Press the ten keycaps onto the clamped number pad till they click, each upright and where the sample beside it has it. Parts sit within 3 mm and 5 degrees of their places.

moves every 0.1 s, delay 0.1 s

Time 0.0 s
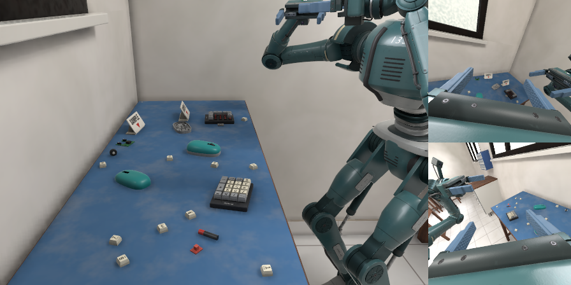C523 R558512518463529412408503539110e558552613 L554503472419508558558496582110e616562404

hold
B501501500
B503504501
B506507503
B508511505
B511515507
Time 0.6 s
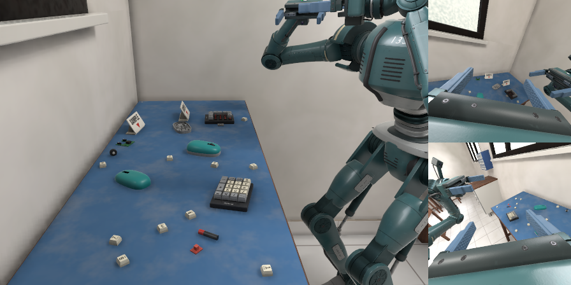C523 R557512516463529411408503539110e557552611 L554503470419508557557496582110e616562402

B514519508
B517523509
B519526510
B521528511
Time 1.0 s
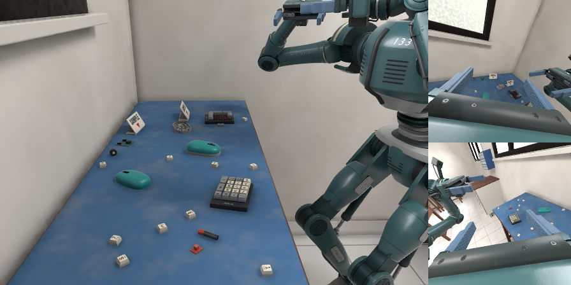C523 R555512507465529411407503537110e552552599 L552503461417508556556496583110e615562392

B523530512
B524533513
B525535514
B527537515
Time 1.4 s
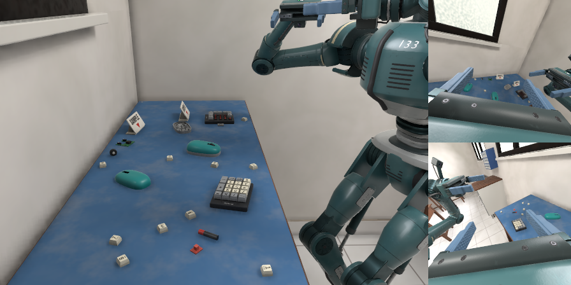C523 R550512489468529410406503534110e544552581 L549503443416508553553496585110e614562376

B528538515
B529539516
B529539516
B529540516
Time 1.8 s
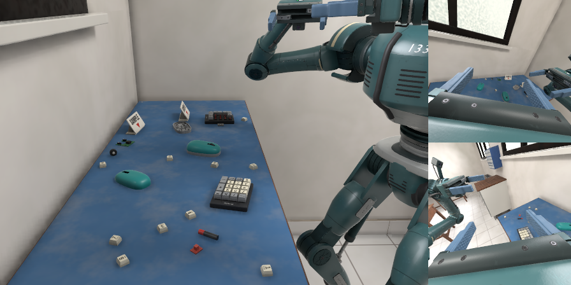C523 R545512463473529408404503529110e535552557 L546503417413508549549496587110e615562355

B529540516
B529539516
B528538515
B527537514
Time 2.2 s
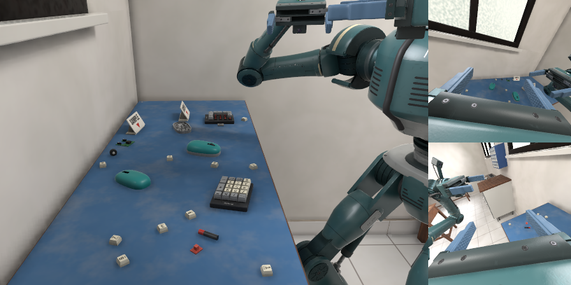C523 R541512438477529407403503525110e526552531 L545503392411508544544496590110e616562334

B526535514
B524533514
B523530513
B521528511
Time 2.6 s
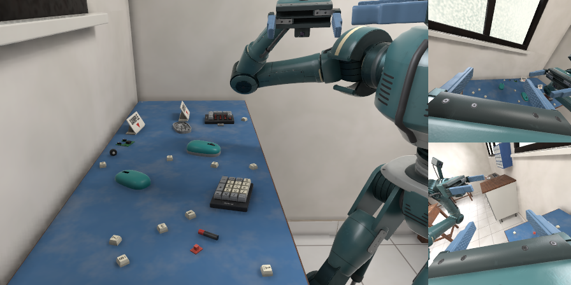C523 R538512415481529406402503520110e520552508 L544503369409508541541496591110e618562315

B519525510
B516522509
B514519508
B511515506
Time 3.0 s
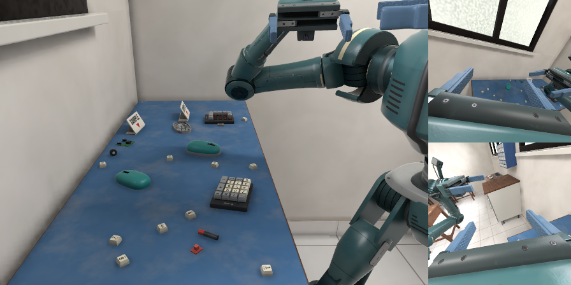C523 R537512398484529406402503517110e516552491 L544503353408508538538496593110e619562301

B509511504
B506508503
hold
hold
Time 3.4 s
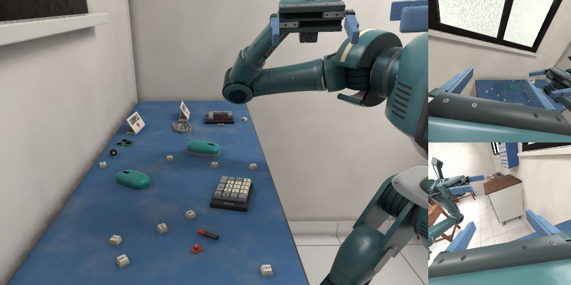C523 R537512391486529405401503516110e514552483 L544503345407508537536496593110e620562294

hold
hold
hold
hold
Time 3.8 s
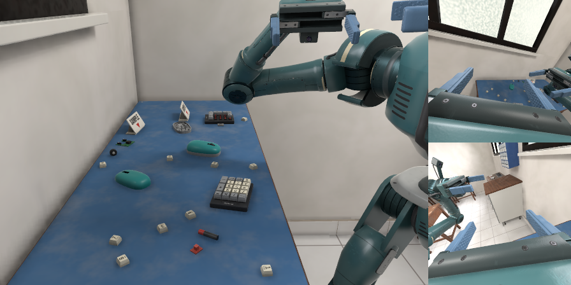C523 R537512391486529405401503516110e514552482 L544503345407508536536496593110e621562294

hold
R494504502
R487510505501501499500
R476518511503502498500
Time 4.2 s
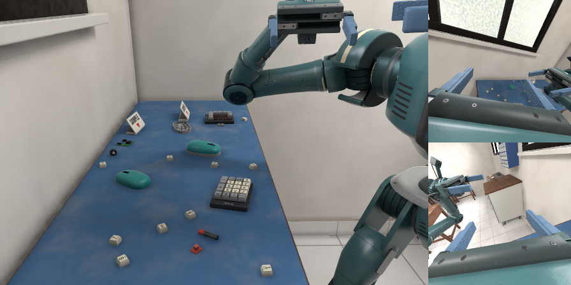C523 R535513391486529405401503516110e515553483 L545503345407508536536496593110e621562294

R466525516505503498500
R457532521506505497500
R453537525507506496500
R452539528509507496500e525512532
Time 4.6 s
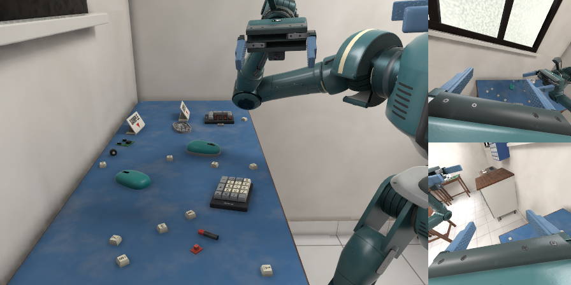C523 R520525399482537409403506522110e522561496 L544503345407508536536496593110e621562294

R453539529511508495500e520507524
R456541530513509494500
R458544531514511493500
R463549530516513492500
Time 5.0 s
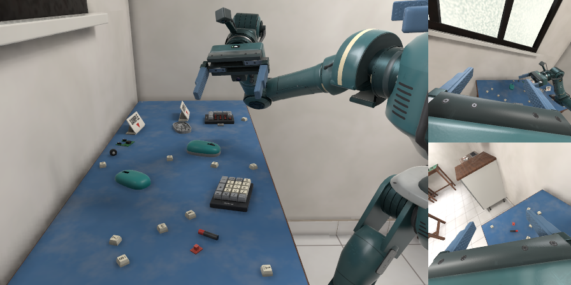C523 R500542411475553419406509534110e531564507 L544503345407508536536496593110e621562294

R470553529519514491500
R484557526522516490500
R499559523523517489500
R518557520522516490500
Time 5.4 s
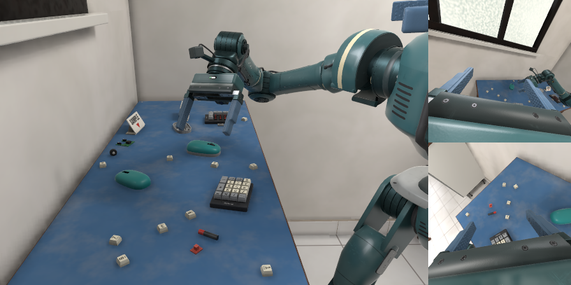C523 R490566423469577443418508556110e535561513 L544503345407508536536496593110e621562294

R531553517519515491500
R537545515515512493500
R536536512511508494500
R528524509507505496500
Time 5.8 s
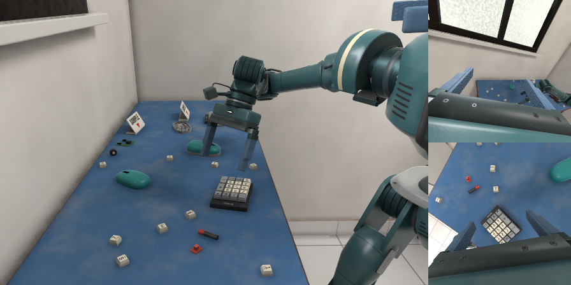C523 R503587430471591471431501572110e536560515 L544503345407508536536496593110e621562294

R518514505504502498500
R509506502
hold
hold
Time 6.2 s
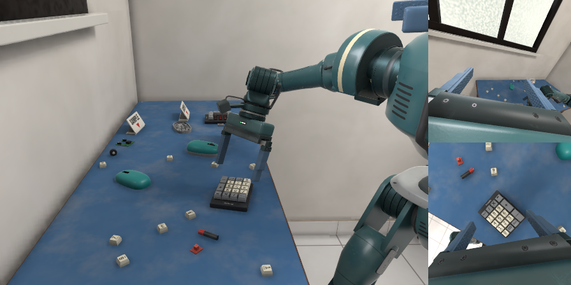C523 R509592432473593477433499575110e538560516 L544503345407508536536496593110e621562294

hold
R500496494500500500460
R501492487500499500460
R504490471499494500460
R507490455499487500460
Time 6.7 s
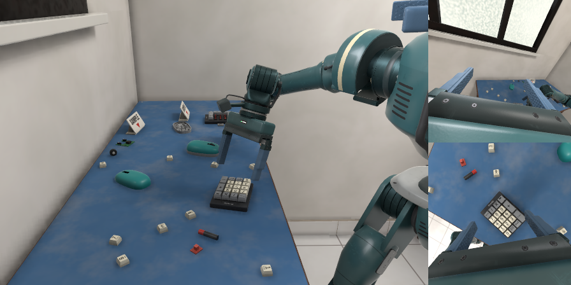C523 R509591429473593476433499574099e535563513 L544503345407508536536496593110e621562294

R509493441499479501460
R510496435499474501460e473511442
R511498434498470501464e478504445
R512499434498469501500e484504446
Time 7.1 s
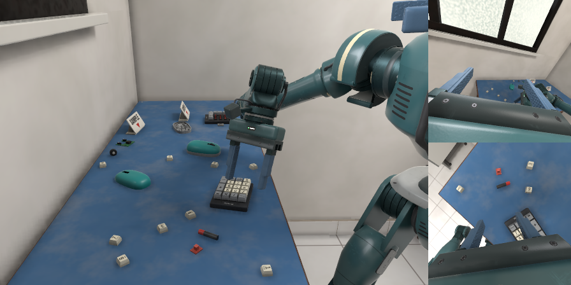C523 R512588410479593470418500557068e524573490 L544503345407508536536496593110e621562294

R512503434497469501500
R511508436497471501500
R509521449498476500500
R506532465498482500500
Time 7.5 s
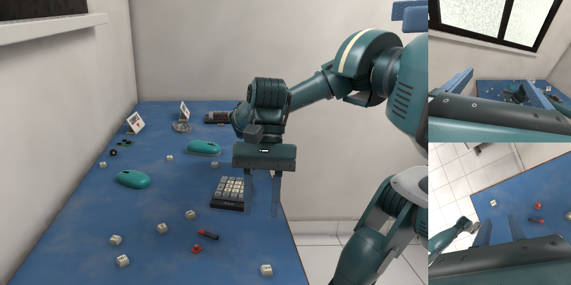C523 R518589378495592461401499511036e519574466 L544503345407508536536496593110e621562294

R503531482498489500500
R501523494498495500500
R500512499
hold
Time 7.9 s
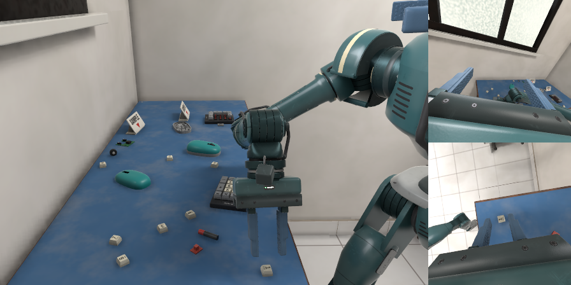C523 R520601368503591459400499492036e521578461 L544503345407508536536496593110e621562294

R500500501500500499500
R500500501
R499501500500500500500
hold
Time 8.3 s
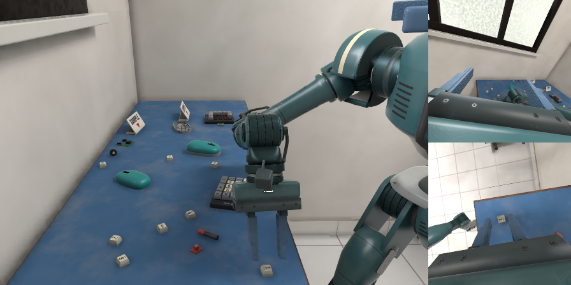C523 R520602369504591459400500492036e521578461 L544503345407508536536496593110e621562294

R500500500500500500497
R500502499500500500496
R500505498
R500508496500500500497
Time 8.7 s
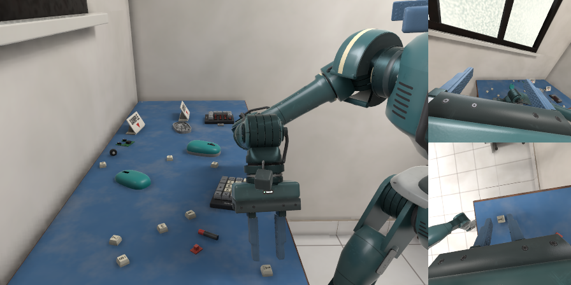C523 R519602368503591459400500492032e522578461 L544503345407508536536496593110e621562294

R499509495
R499509497500500501497
R500508499
R500506500500500500497
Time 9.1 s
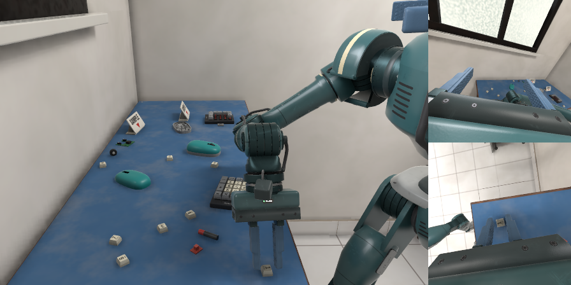C523 R519606367503591459400499492026e522579460 L544503345407508536536496593110e621562294

R500504500
hold
hold
R500500500500500500497
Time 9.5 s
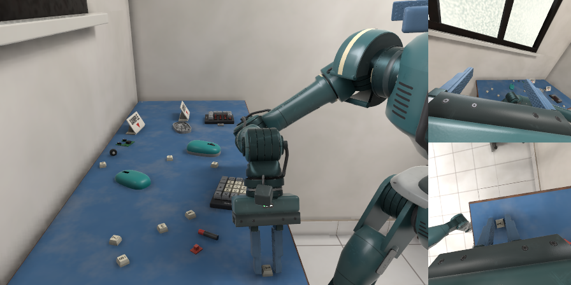C523 R519608367503591459400499491023e523580460 L544503345407508536536496593110e621562294

R500500500500500500496
hold
R500500500500500500497
hold
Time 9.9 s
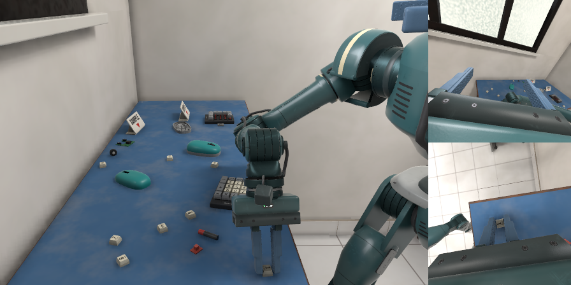C523 R519608367503591459400499491019e523580460 L544503345407508536536496593110e621562294

hold
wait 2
R500493501
R499484502500502500500
R497470507500506500500
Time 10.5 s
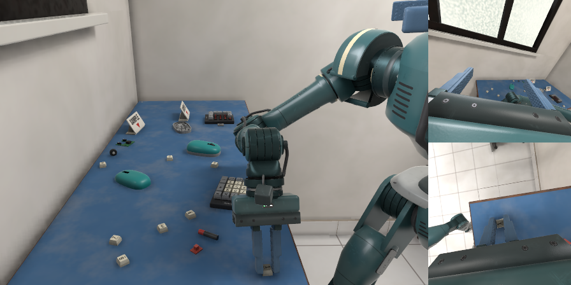C523 R519607367503591459400499491017e523580460 L544503345407508536536496593110e621562294

R494461515500511500500
R489461530500516500500
R485470545501520500500e497492532
R481484557501523500500
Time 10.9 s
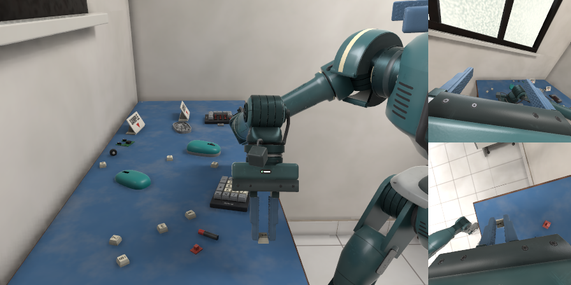C523 R517592374496591459400499507017e519574464 L544503345407508536536496593110e621562294

R480495562500525500500
R480501564500527500500
R481501565500529499500
R482501565501530499500
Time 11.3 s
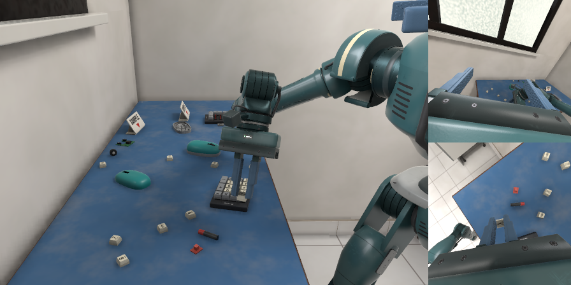C523 R509588399481591463409499542017e523572486 L544503345407508537536496593110e621562294

R484501564501531500500
R485502562500531500500
R487501561500531500500
R489501557501530499500
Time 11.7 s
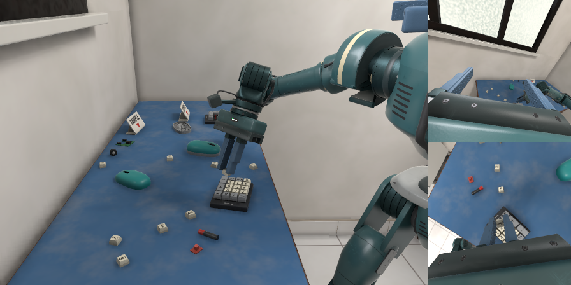C523 R502588426467591474437499578017e533561511 L544503345407508537536496593110e621562294

R491501553501528499500
R493500552501527500500e527419525
R494499554501528500500e529415514
R495499556500530500500e531429506
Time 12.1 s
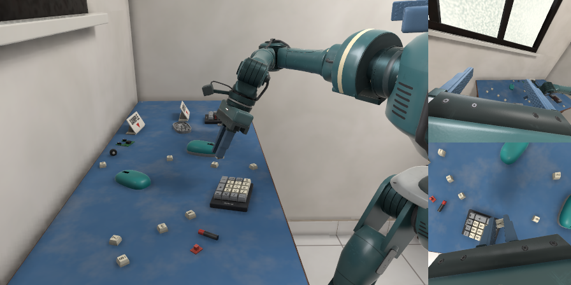C523 R498588450460591490474499597017e544534526 L544503345407508536536496593110e621562294

R496500558500531500500
R497500559500531500500
R499500559501531500500
R501500560501531500500
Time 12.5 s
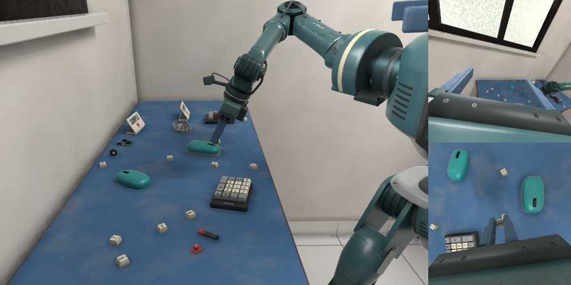C523 R496588474459591508519500598017e557509527 L544503345407508536536496593110e621562294

R503499561501531500500
R504499561501531500500
R506500562501531500500
R507501564500531499500
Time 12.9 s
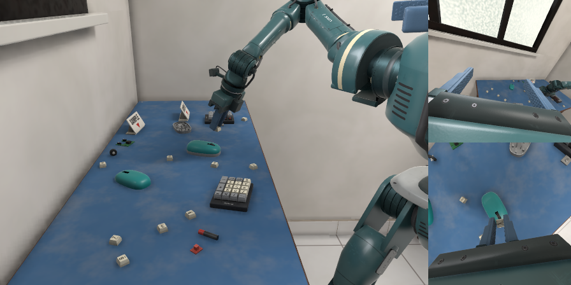C523 R497587500467591526561500579017e566501527 L544503345407508536536496593110e621562294

R509500566500530499500
R510499566501528500500
R511499566501527500500
R512501565501525500500
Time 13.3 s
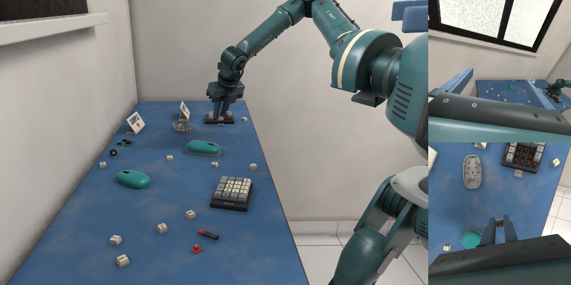C523 R500587525480591536587500550017e571497526 L544503345407508536536496593110e621562294

R513504565501523500500
R512508560501520500500
R510512552500516500500
R507515537500510499500
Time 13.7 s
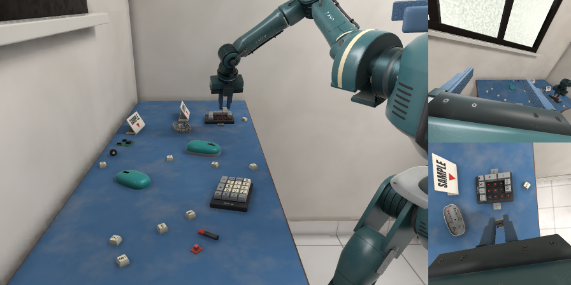C523 R506589556495591541599500512017e571499527 L544503345407508536536496593110e621562294

R504514520501505500500
R501510508501502500500
hold
hold
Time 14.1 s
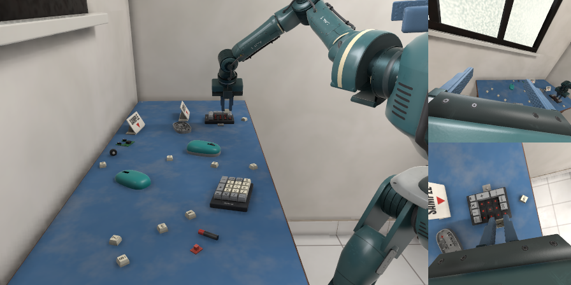C523 R508594566500591542600500501017e569503529 L544503345407508536536496593110e621562294

R500500500
R499502503
R498505507
R497508509
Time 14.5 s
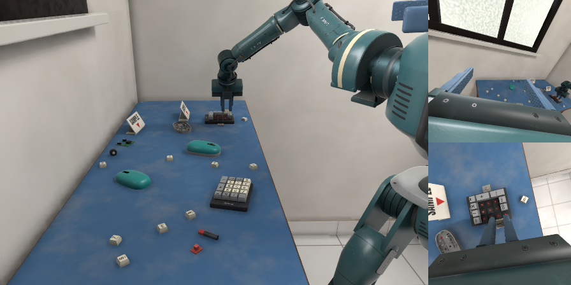C523 R508595567500591542600499501017e568504529 L544503345407508536536496593110e621562294

R497509510
R498509507
R499509502
R500508500
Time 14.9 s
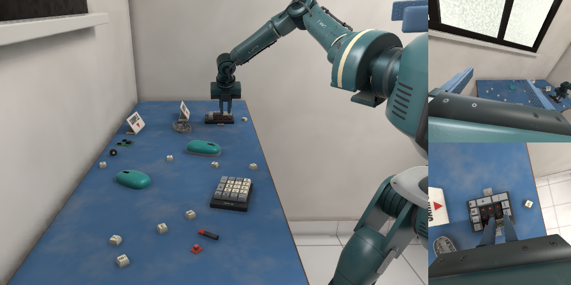C523 R507598571500591542600499501017e566507530 L544503345407508536536496593110e621562294

R501507500
hold
R500501500500500500506
hold
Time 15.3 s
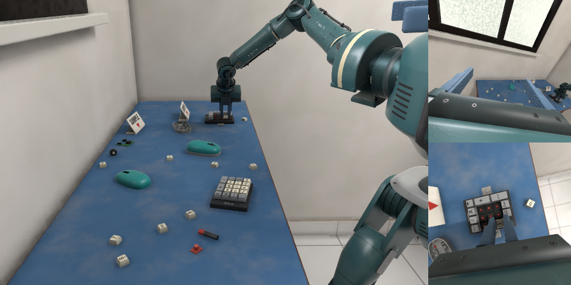C523 R507601571500591542600499501017e565508530 L544503345407508536536496593110e621562294

hold
hold
R500499500500500500506
R500495500
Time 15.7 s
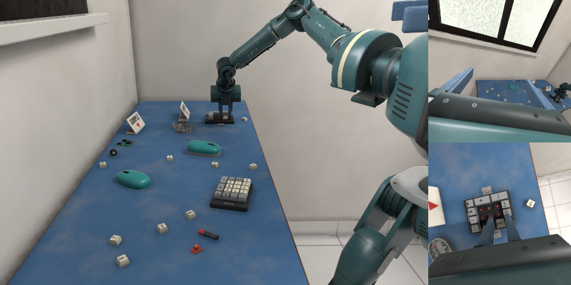C523 R507601571500591542600499501023e565508530 L544503345407508536536496593110e621562294

R500490500
R500492500
hold
hold
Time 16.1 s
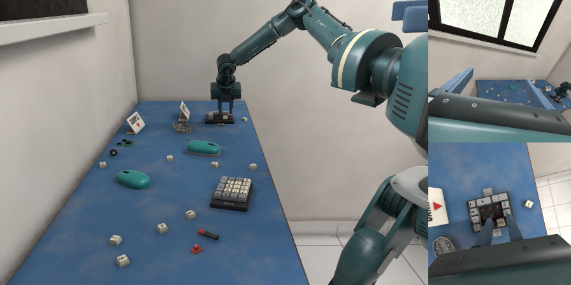C523 R507598571500591542600499501029e566507530 L544503345407508536536496593110e621562294

R500500501500500500470
R499500501
R499502501
R500503500
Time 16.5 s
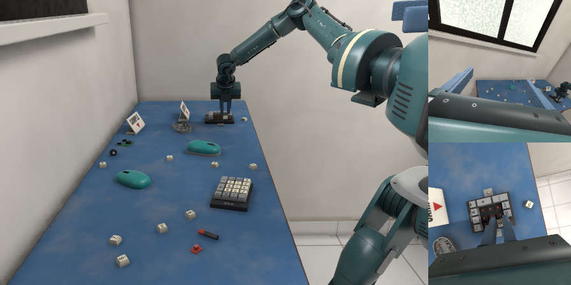C523 R507598571500591542600499501010e566507530 L544503345407508536536496593110e621562294

R501504500
R500505500
R500505500
R500504500
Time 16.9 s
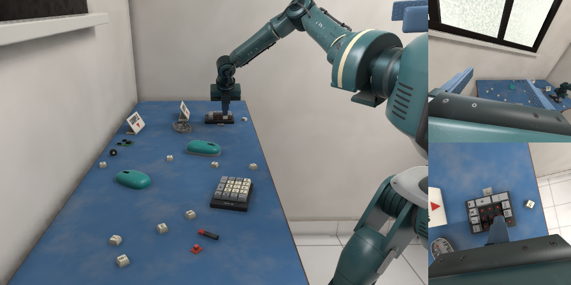C523 R507600571500591542600499501000e565508530 L544503345407508536536496593110e621562294

R500503500
hold
hold
R500497500500500500536e504501502
R502491501500499500500
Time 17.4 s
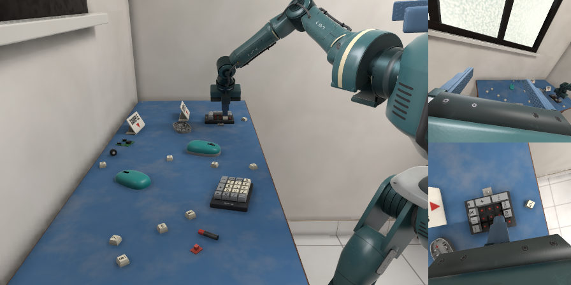C523 R507600571500591542600499501000e565508530 L545503345407508536536496593110e621562294

R509480503500497500500
R519473505501495500500
R533477509501491500500
R542487511501488500500
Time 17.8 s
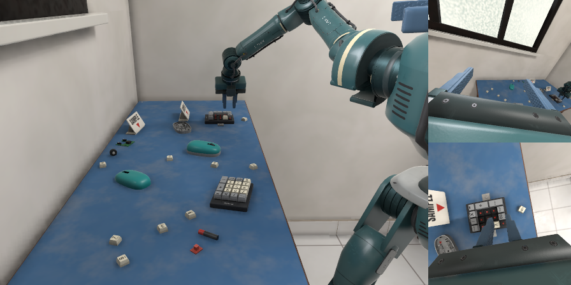C523 R512592573497590543600499507030e571503529 L544503345407508536536496593110e621562294

R537505510500489500500
R526519507500491500500e517502502
R514522504500495500500
R506515501500498500500
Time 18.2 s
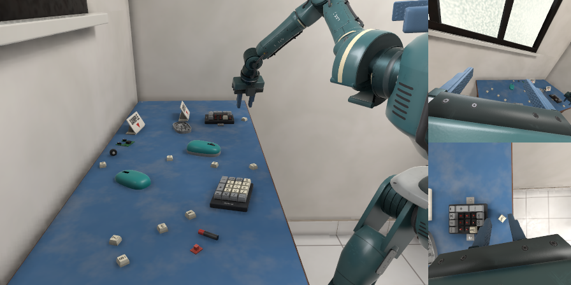C523 R526595577491590543598499522036e583498528 L544503345407508536536496593110e621563294

R501507500
R500503500
hold
hold
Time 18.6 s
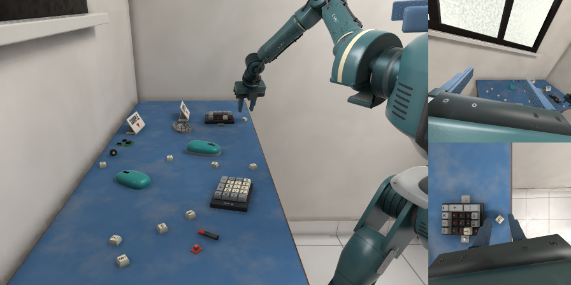C523 R527598577491590543597499523036e583499529 L544503345407508536536496593110e620562294

R499501500500495500497
R498503501499489500509
R498506502498481500497
R497508502498474500500
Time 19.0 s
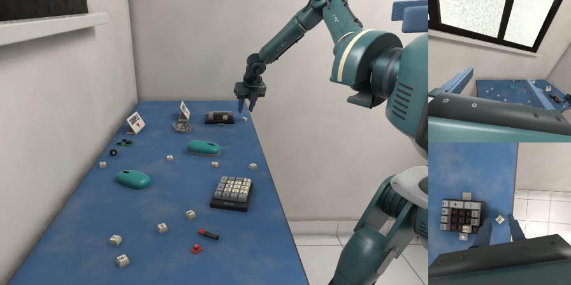C523 R527599577488590541595499530035e584500529 L544503345407508536536496593110e620562294

R496509501498470499497
R496509501498470499500e525525510
R497508501498474499497
R498507501499480499500
